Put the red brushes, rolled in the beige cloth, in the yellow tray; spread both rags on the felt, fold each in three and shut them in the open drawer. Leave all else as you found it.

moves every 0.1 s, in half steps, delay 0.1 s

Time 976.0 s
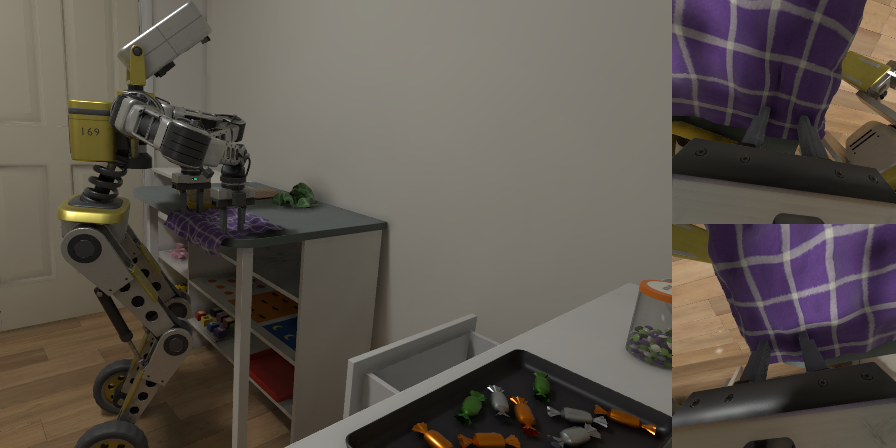C513 R437583563500600500577500564039e427517492 L393583615500600500423500436039e409515684

hold
hold
hold
hold
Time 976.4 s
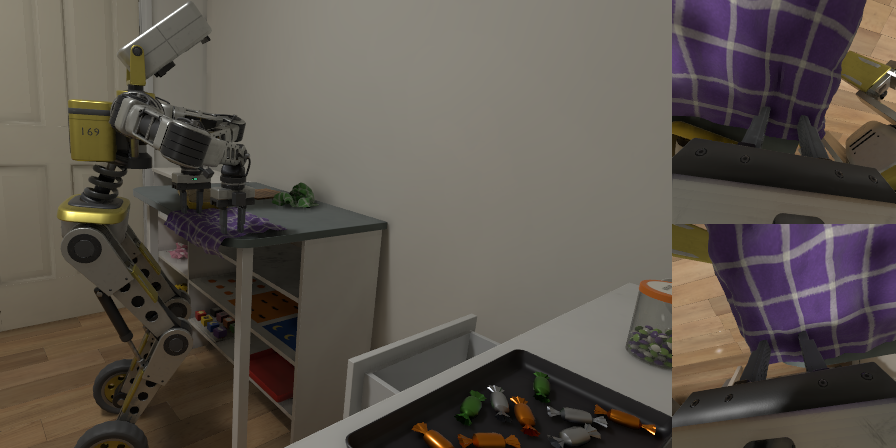C513 R437583563500600500577500564039e427517492 L393583615500600500423500436039e409515684

hold
hold
hold
hold
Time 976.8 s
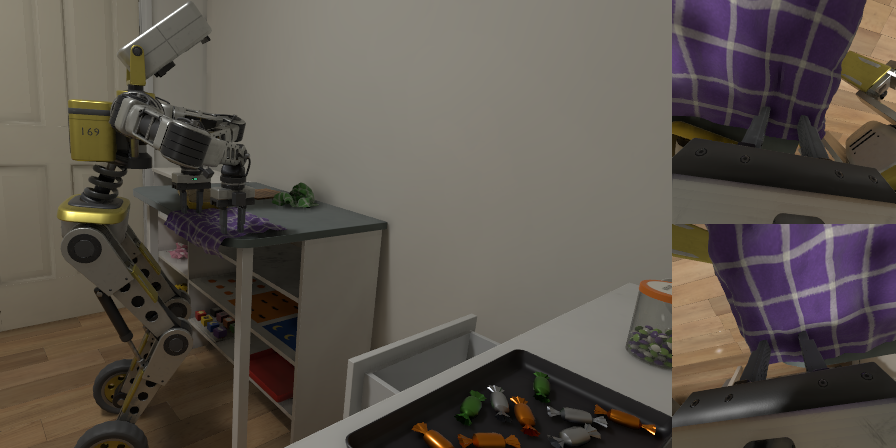C513 R437583563500600500577500564039e427517492 L393583615500600500423500436039e409515684

hold
hold
R505476503 L505476507
R516452512500500502500 L515452516
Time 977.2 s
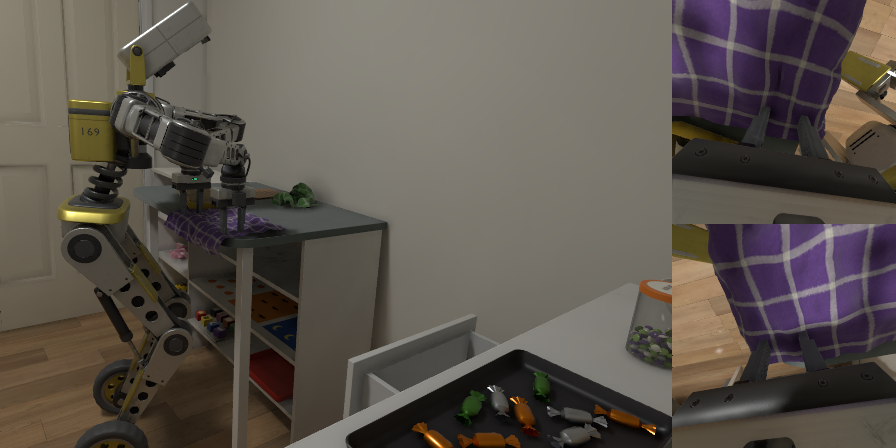C513 R437582563500600500577500564039e427517492 L393582615500600500423500436039e409515684

R539456529 L537458535498500500500
R556480541 L556482553
R565494547 L566494564
R566496545 L564496561
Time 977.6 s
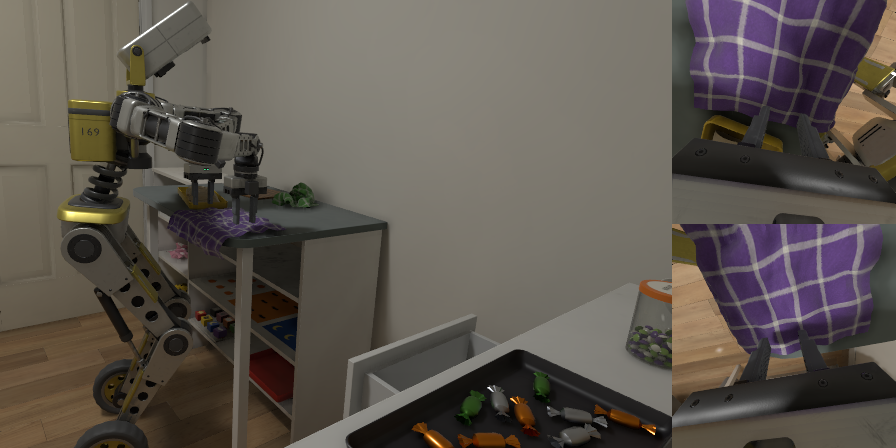C513 R446575569499600500577501564039e432516497 L401575624500600500423500436039e404509694

R564496545 L564496561
R562500544 L563498559
R546514533 L546514543
R527530518 L525530526
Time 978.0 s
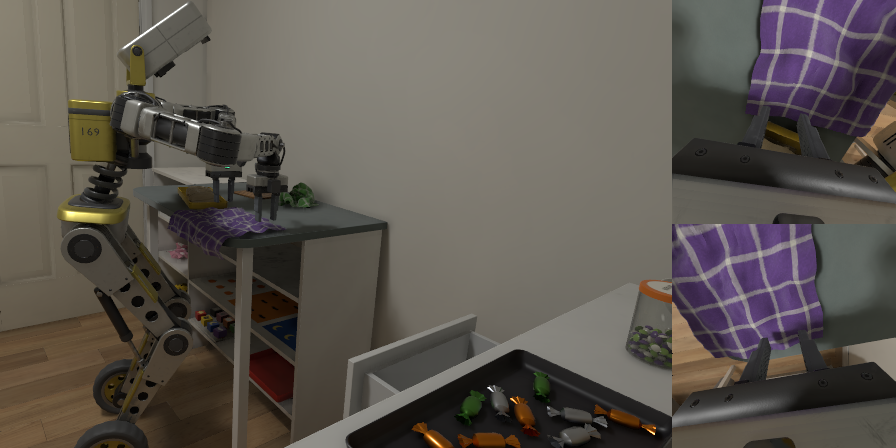C513 R459575579499600500577501564039e440518508 L415575637500600499423500436039e395507705

R516538510e506508511 L515538516
R514536509 L513536513
R511522506 L508524510
R502510502
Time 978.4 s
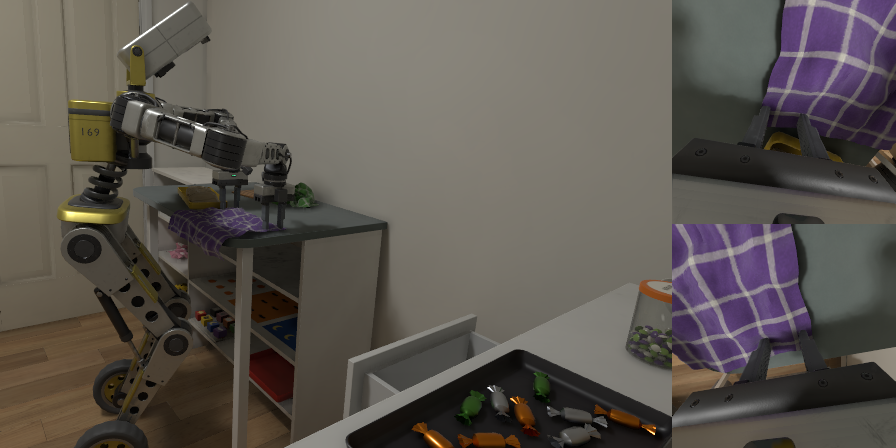C513 R463582581499600500577501564039e442520512 L418582640500600500423500436039e393511706

hold
hold
hold
hold
R500502500 L500502500
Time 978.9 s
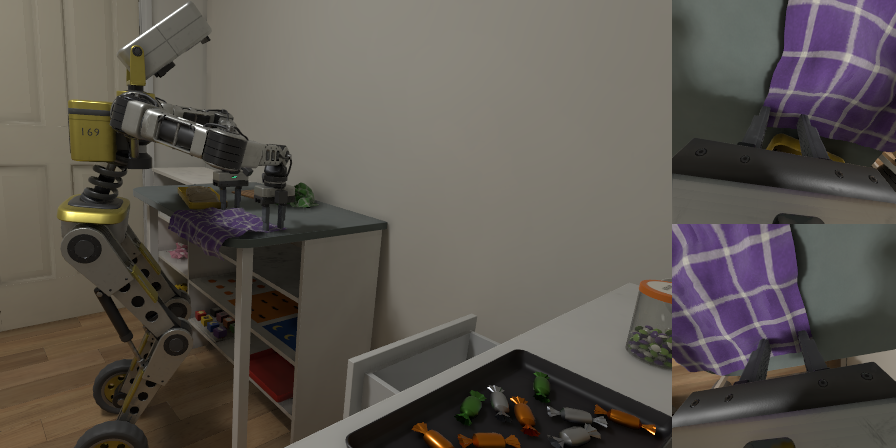C513 R463582581500600500577500564039e442520513 L418582641500600500423500436039e393511707

R500504500 L500504500
hold
R502504500 L502506500
R516504510 L514504509
R533504519 L528504521
R541504526 L537504527
R541504526 L537504529
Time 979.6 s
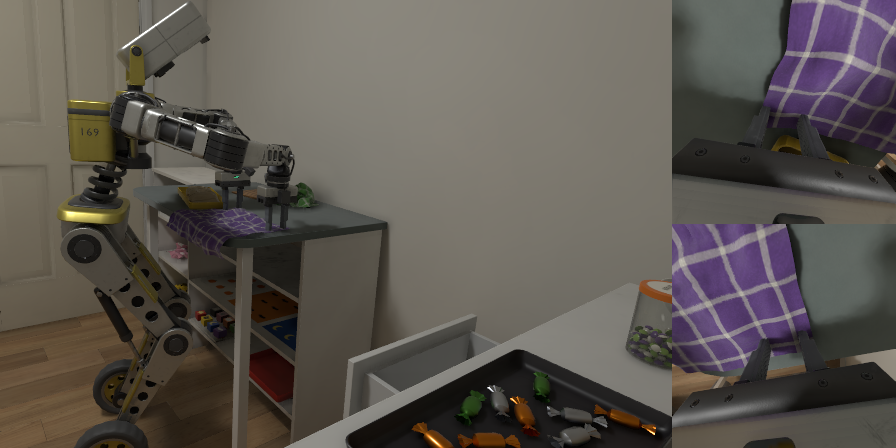C513 R466582583500600500577500564039e443520515 L421582642500600499423500436039e393511707

R541504526 L537504529
R541504526 L537504529
R541504527 L537504527
R541504527 L537504527
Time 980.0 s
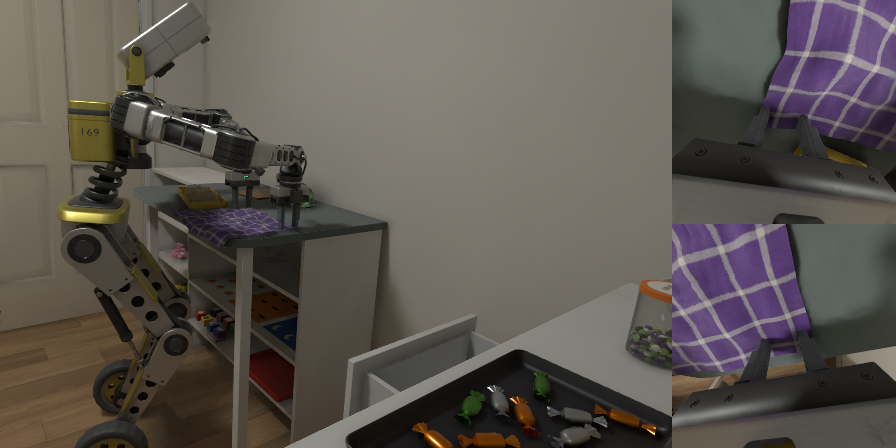C513 R474582588499600500577501564039e446521523 L428582648500600499423500436039e391511708

R541504526 L537504527
R541504526 L537504529
R541504526 L535506528
R541504526 L535506528
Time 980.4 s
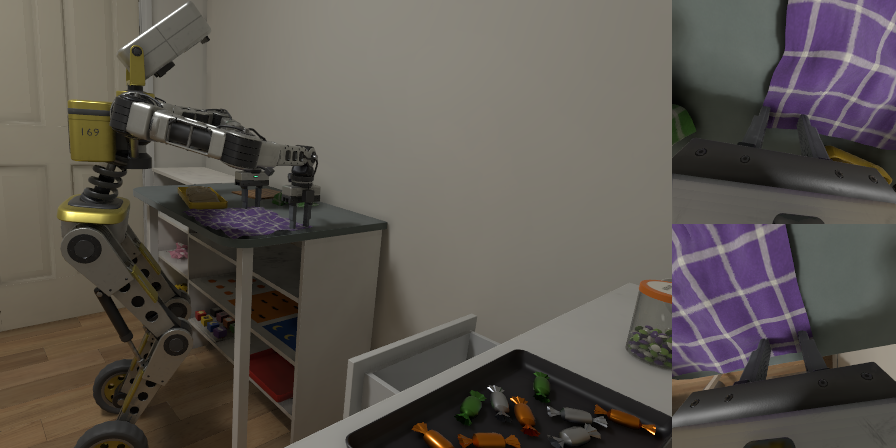C513 R482582594499600500577501564039e449521531 L435582653500600499423500436039e391511708

R541504526 L537506529
R538504525 L535506526
R525504516 L523506517
hold
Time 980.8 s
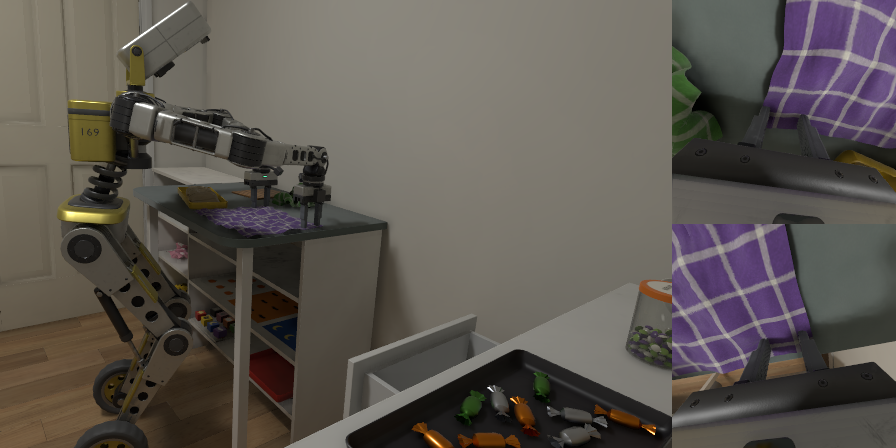C513 R490582599499600500577501564039e450521540 L442582658500600499423500436039e392511708

hold
hold
R502484502500502500500 L502484502502498500500
R500462502500504500500 L501464504502496500500
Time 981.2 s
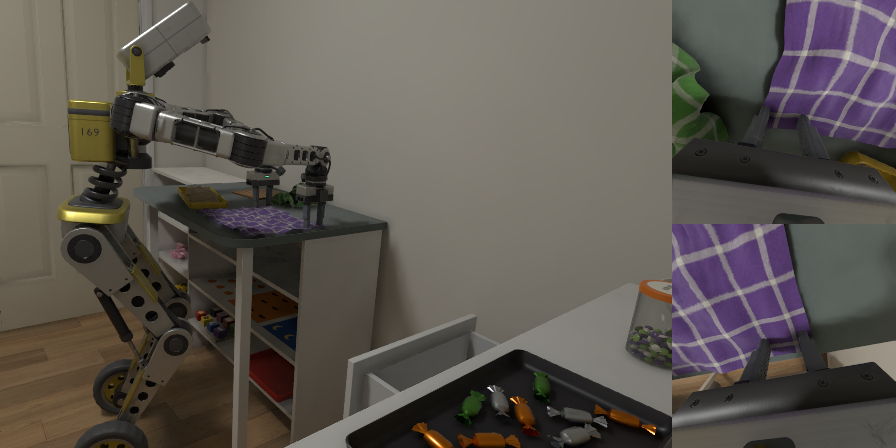C513 R491582600500600500577500564039e450521541 L443582659500600500423500436039e392511707

R498450502500504498500 L500452502500496500500
R498450502500506498504 L499450504500494500500
R495454505500510500500 L505456515500484498500
R490456506500514500507 L510464531500474498500
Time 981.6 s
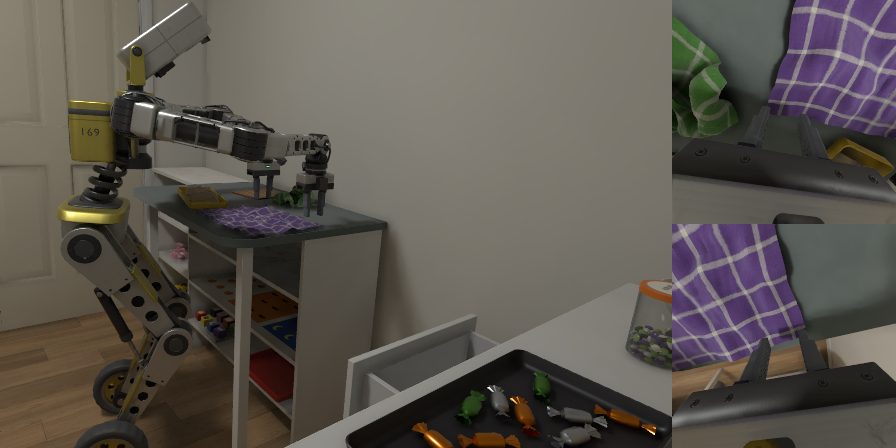C513 R491572600500600500580500561043e451517540 L443572660500600500426500432039e391508708

R486460507500518500500 L510468539502472498500
R488460508500518500503 L512466539503472497500
R488460508500518500500 L510468539501470496500e483480513
R486460509500518500504 L510468539501470496500e486476509
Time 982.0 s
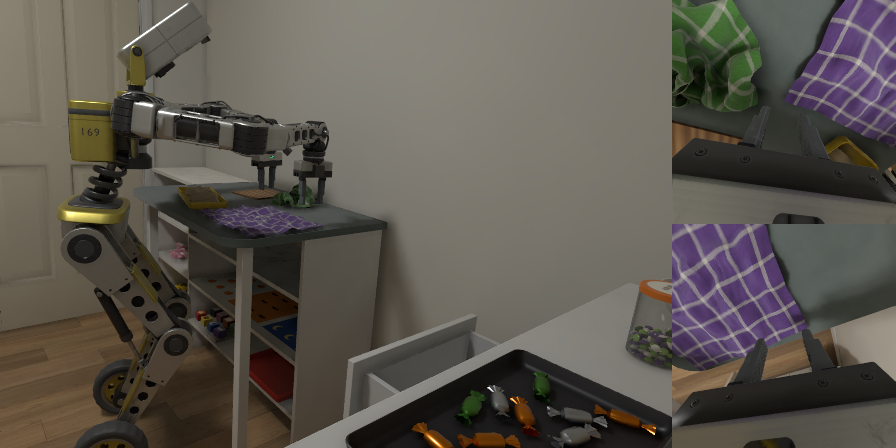C513 R489564601501600500586499551049e451514540 L445566667502600502440502420039e388504711

R486460507500518500500e502478500 L512468539500470498500e486484509
R488460508500518502503 L512468539500470498500e488490508
R490458508500518502500 L510466539501470496500e488488508
R488460508500518500503 L510466539503470497500e489484506
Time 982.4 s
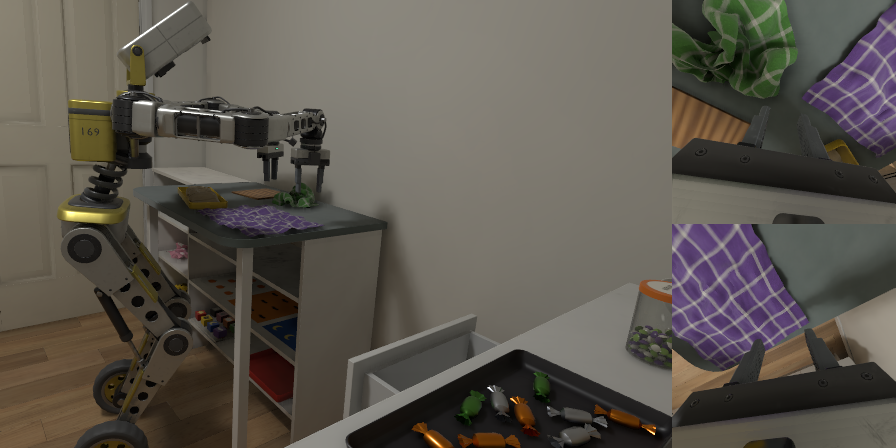C513 R486556603501600500592500539056e451509540 L447559675503600502459503409039e385501713

R488460508500518500500 L512468538503472497500
R486460507500518500508 L512470539500470498500
R479458512500522500500 L514486548500468498500
R470458516500526500507 L519506555500466498500
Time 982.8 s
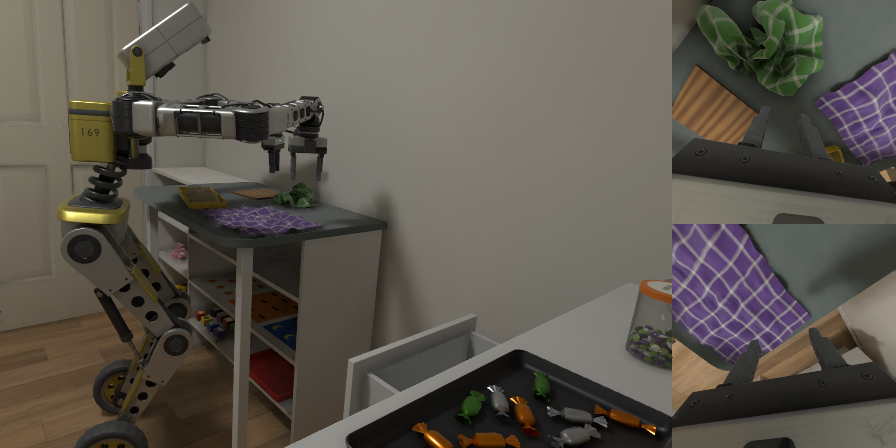C513 R483546605501600500597499525067e452506541 L450552685505600504484505401039e383498714

R466456517500528500500 L520516556498466498500
R466456517502530500508e499468506 L522516556498466498500
R466456517500530500500e495456503 L522514556498466498500
R467456517500530502507e494454507 L520514556498464498500
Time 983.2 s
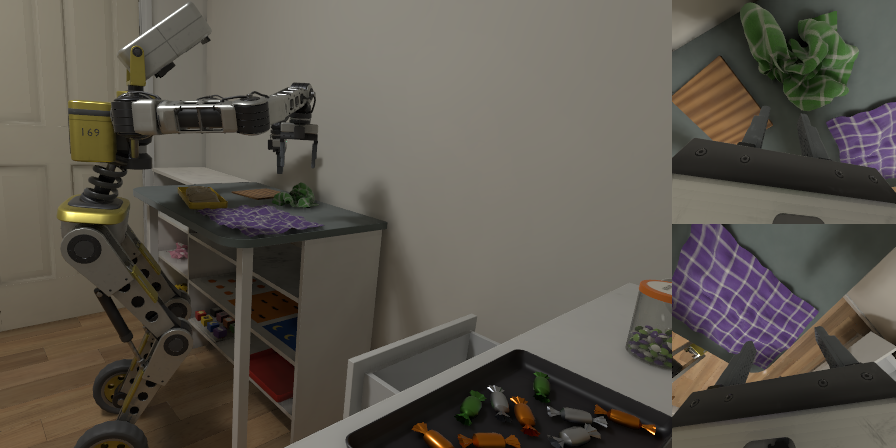C513 R476536609501600501600499503082e451501543 L454554697505600505509504401039e382499715

R467458519500528502500e492450508 L520516558498464498500
R469460518500526500500e492452510 L519514553498468498500
R479474510500518500500e494470507 L513508534500480500500
hold
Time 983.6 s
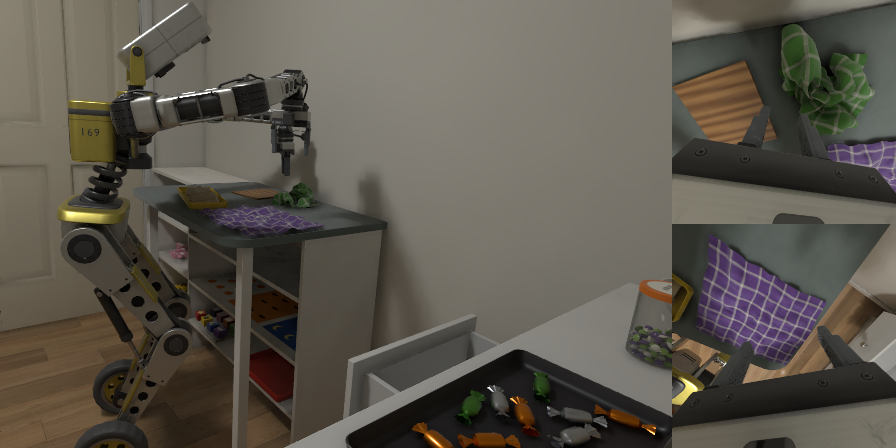C513 R469528612501600500599499484089e450490545 L458557708505600505533503406039e383501714

hold
hold
L505500489500514500500
L509498477498528502503
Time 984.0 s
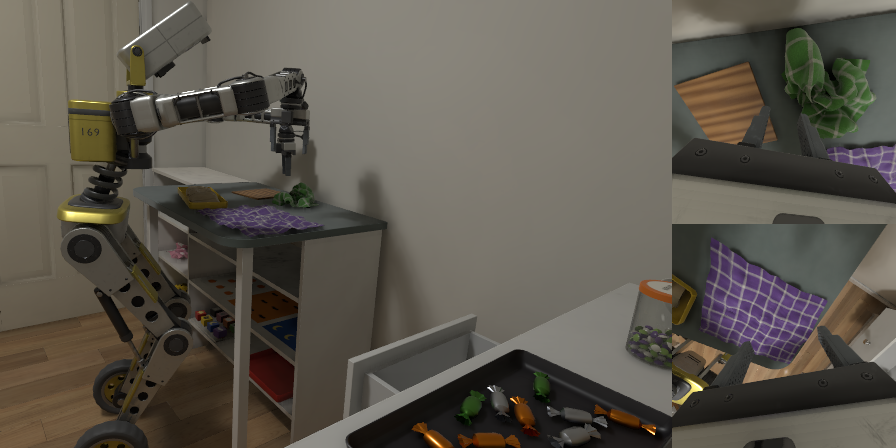C513 R469527612500600500598500482089e450489545 L459557709505600505533503406039e384501713

L512498472498534502500
L512498474500532502500
L512498472499532504500
L512496472499534504500
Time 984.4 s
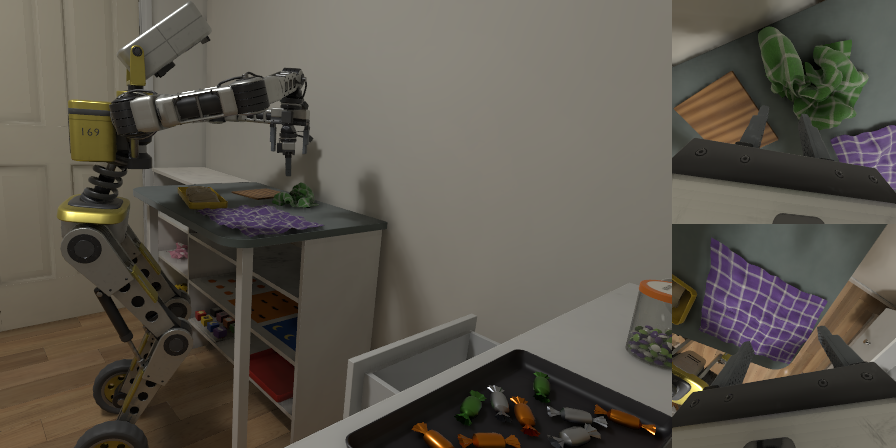C513 R469527612500600500598500482089e450489545 L461557703504600503510503401042e387502712

L512496474500534502500
L512496474500532502503e518494485
L512498474497532503500e518492483
L512496474497532503500
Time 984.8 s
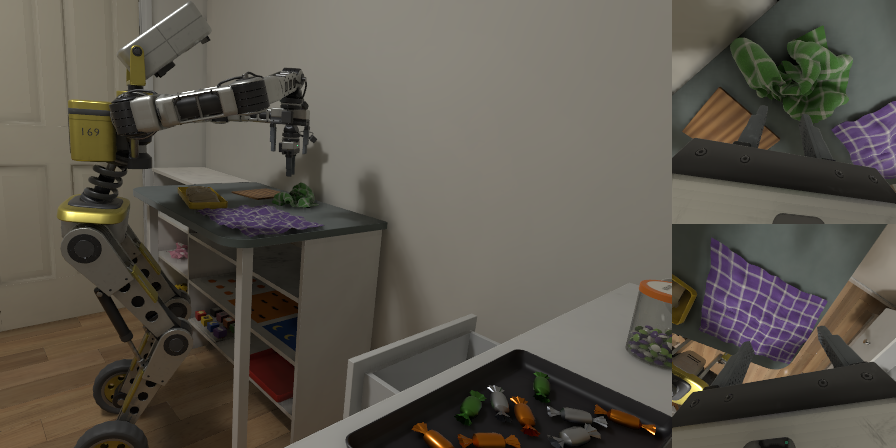C513 R469527612500600500598500482089e450489545 L464556697502600501485502401045e391501708

L512498474500532502500
L512500474500532502500
L516506473500534502500
L518514473500534500500
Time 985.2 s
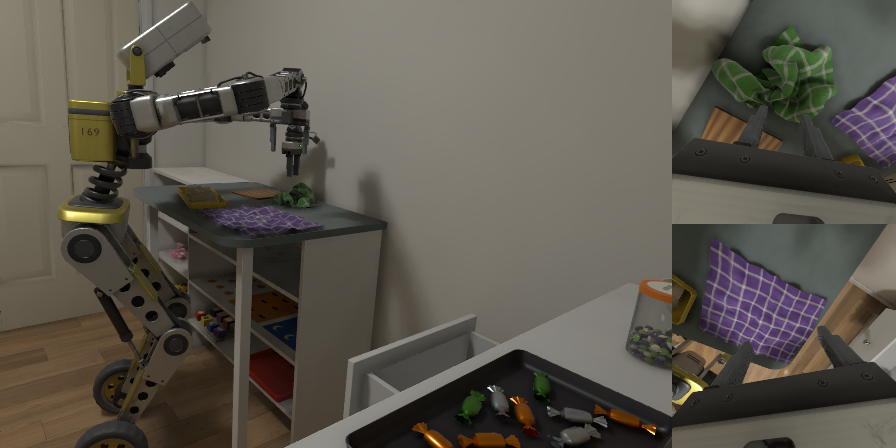C513 R469527612500600500598500482089e450489545 L466556692501600500465500406045e395501705

L520518474500534500500
L520518474500532500500
L521520472500532500500
L521520472500534500500
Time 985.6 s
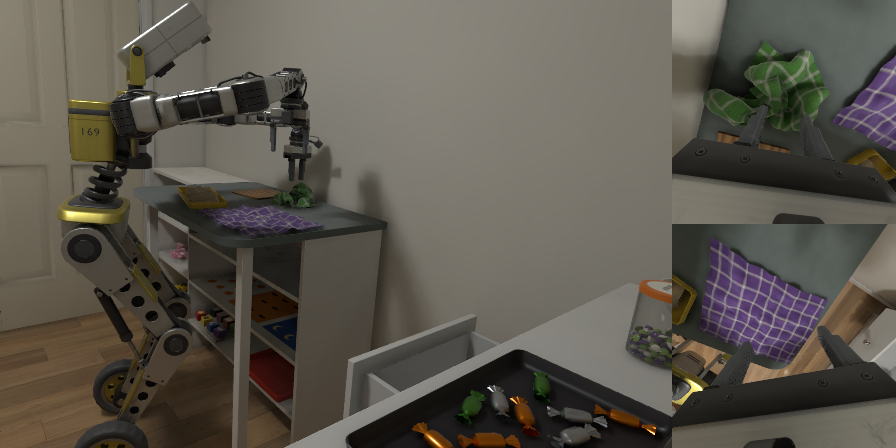C513 R469527612500600500598500482089e450489545 L470559687500600500443500418045e399503700

L520518474500534500500
L518518473500534498500
L518518473500534498500
L520518474500532500500
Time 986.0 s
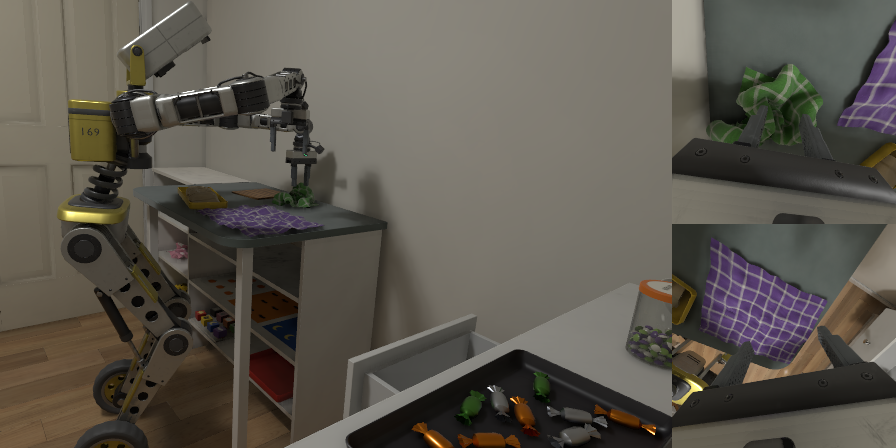C513 R469527612500600500598500482089e450489545 L475564680501600500422500438045e403506695

L520518474500532500500
L518518473500532500500
L512510484500520500500
hold
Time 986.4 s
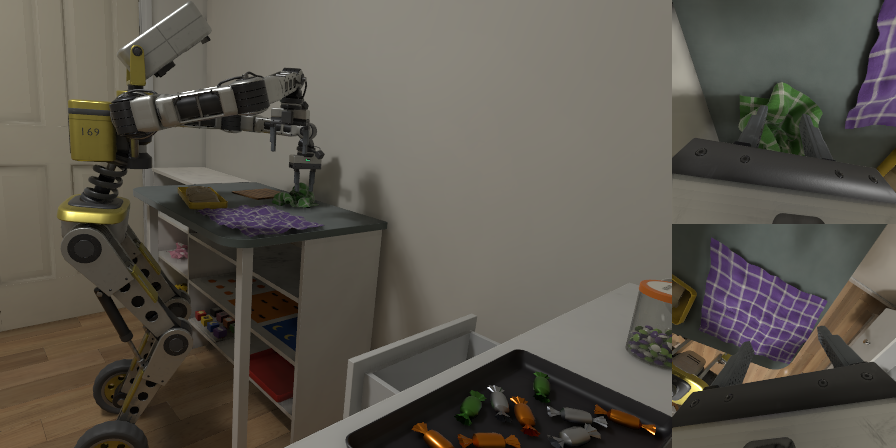C513 R469527612500600500598500482089e450489545 L479567675500600500410500457045e407508688

hold
hold
L504522499
L509542498e505516485
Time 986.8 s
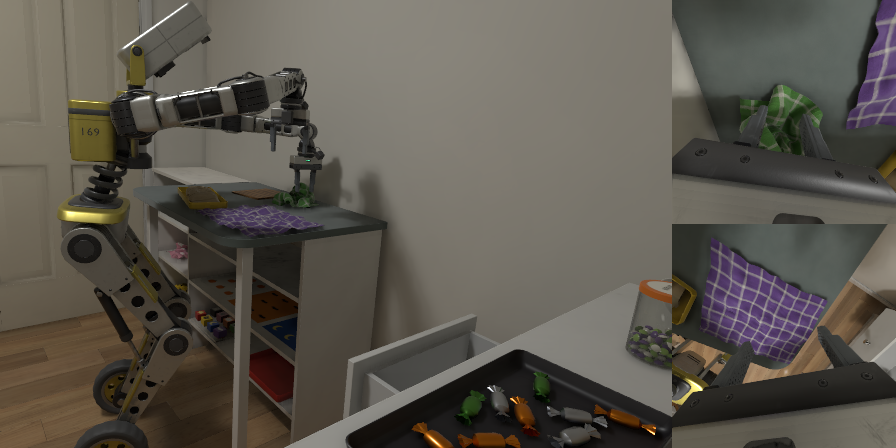C513 R469527612500600500598500482089e450489545 L479568675500600500409500458045e408508687

L509552498e511522480
L511548498e509522477
L507542497
L502532498
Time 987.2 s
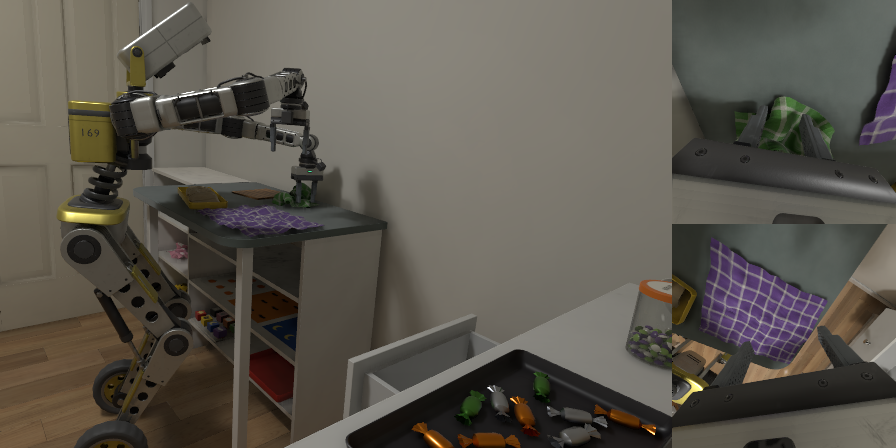C513 R469527612500600500598500482089e450490545 L481578674500600500409500458045e410513683

L500518502
hold
hold
L500498500502500500490
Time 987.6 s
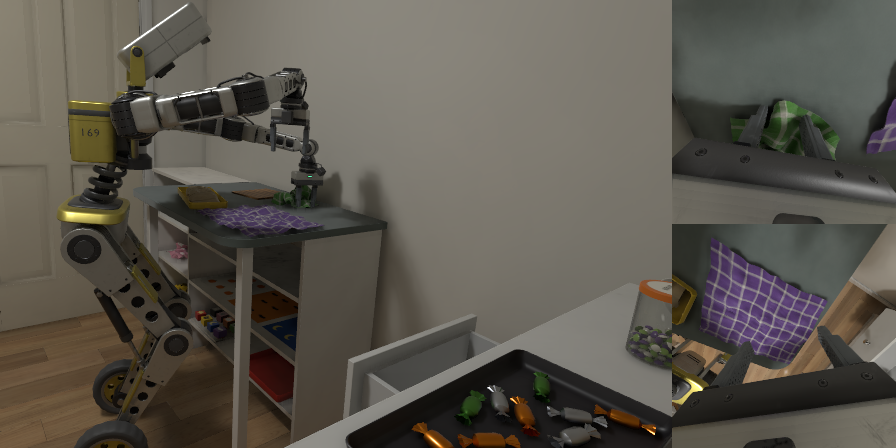C513 R469527612500600500598500482089e450489545 L481582674500600500409500458045e410515682

L500500500502500500490
L500500500500500500490
L500500500500500500490
L500500500500500500490
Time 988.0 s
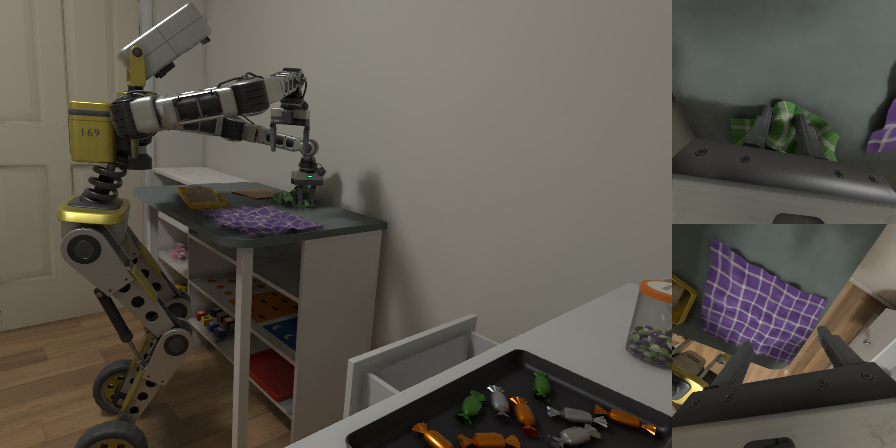C513 R469527612500600500598500482089e450489545 L481582674500600500409500458025e410515682

L500500498500500500493
L500500500
hold
L500500500500500500494
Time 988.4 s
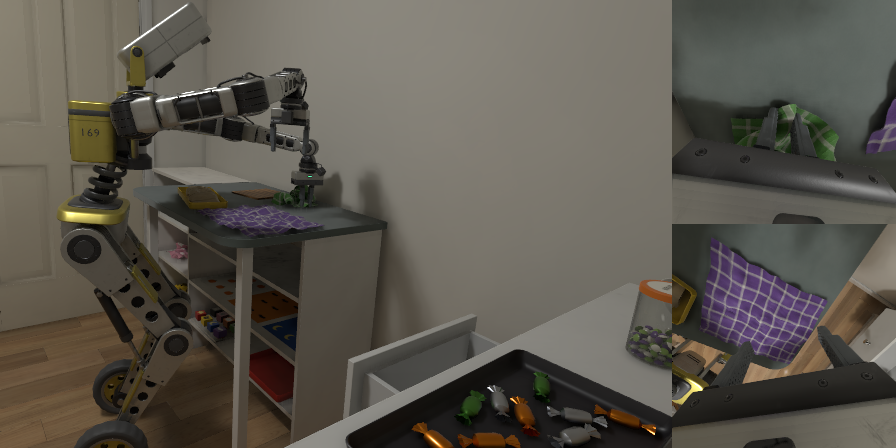C513 R469527612500600500598500482089e450489545 L481582674500600500409500458019e410515682

hold
hold
hold
L500500500500500500495
hold
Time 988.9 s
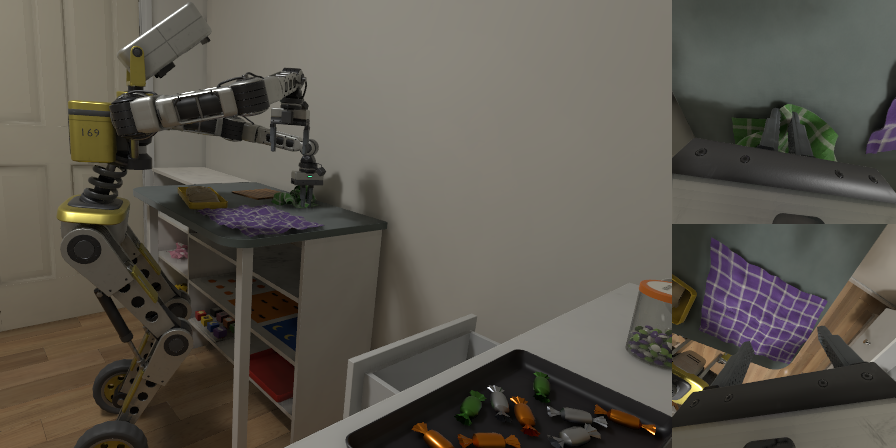C513 R469527612500600500598500482089e450489545 L481582674500600500409500458005e410515682

L500500500500500500495
hold
hold
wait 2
L498468500503496497500
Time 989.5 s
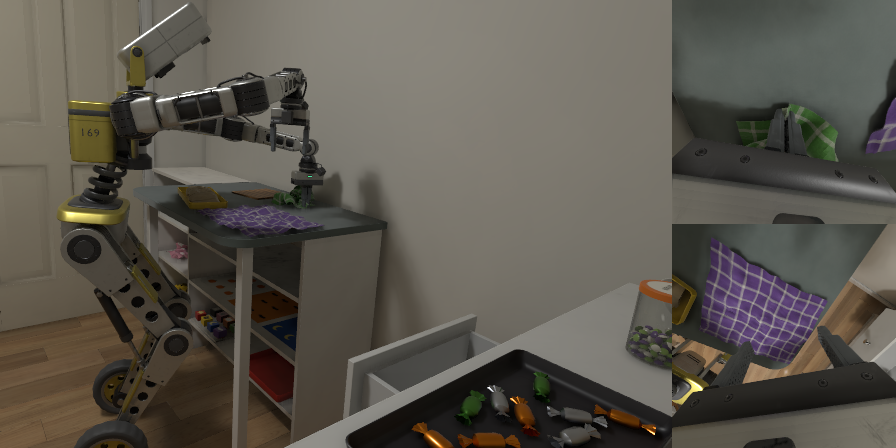C513 R469527612500600500598500482089e450489545 L481582674500600500409500458003e410515682

L496434499503494495500
L494416501504492493500
L492418498503492495500
L494420499505492495500
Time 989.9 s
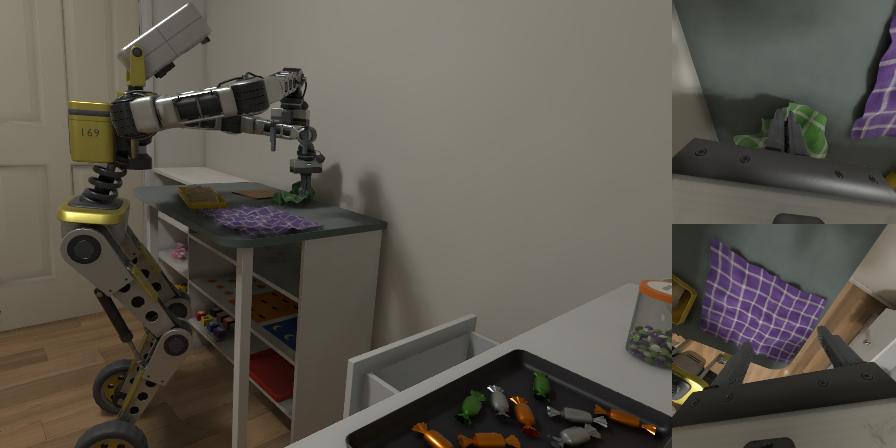C513 R469527612500600500598500482089e450489545 L480568674504600503411505454003e408509687

L492420498505492495500e486450515
L481422502506492489500
L469424503509492486500
L464426506509492486500
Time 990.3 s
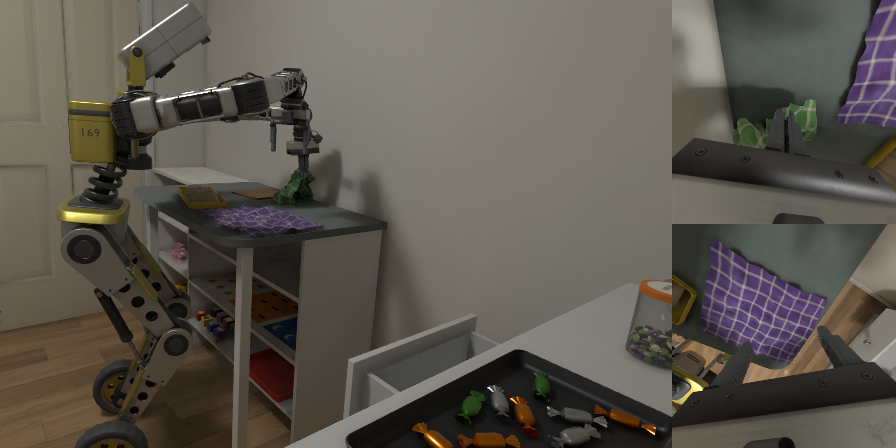C513 R469527612500600500598500482089e450489545 L477551674511599508415513449003e405499692

L464426506509492486500
L462426506509492486500
L462426506512492484500
L462426504512494484500e465456521
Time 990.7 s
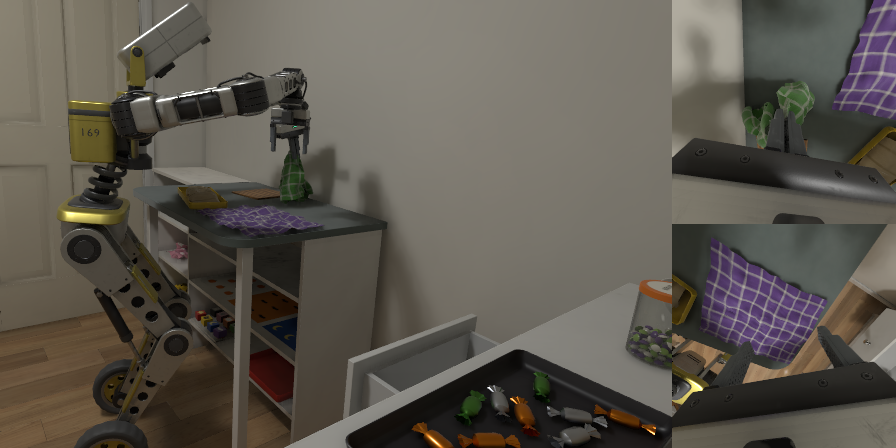C513 R469527612500600500598500482089e450489545 L469535675521596516420526446003e396491701

L462426504511494486500
L462426506509492486500
L462426506510492484500
L453434508512494484500
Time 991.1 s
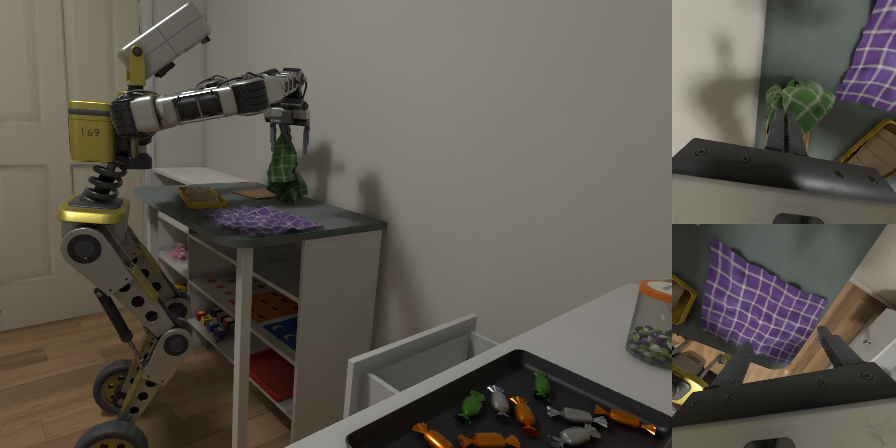C513 R469527612500600500598500482089e450489545 L461519676531592525427540445003e388482705

L446442511514498483500
L442448514514498483500
L442448514514498483500e449476519
L442448512514498483500
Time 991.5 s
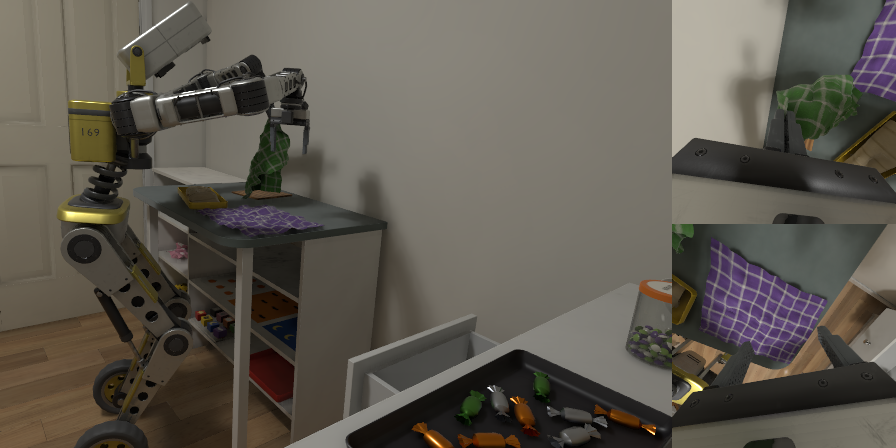C513 R469527612500600500598500482089e450489545 L449507678542584534434554448003e379477710

L442446512514498483500
L442446514515498481500
L442446512515498481500
L442446512514498483500e443476508
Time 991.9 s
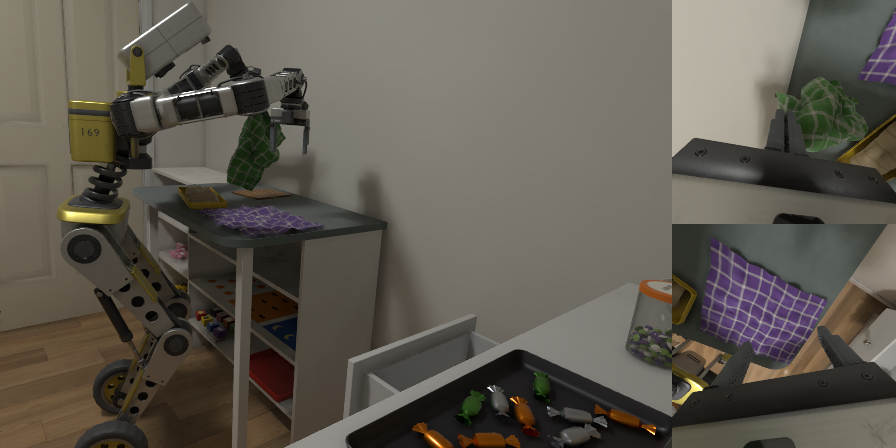C513 R469527612500600500598500482089e450489545 L437495681553573543444568454003e368474713

L444450510514498485500e442474504
L466470507508498490500e465486502
L489490504
hold
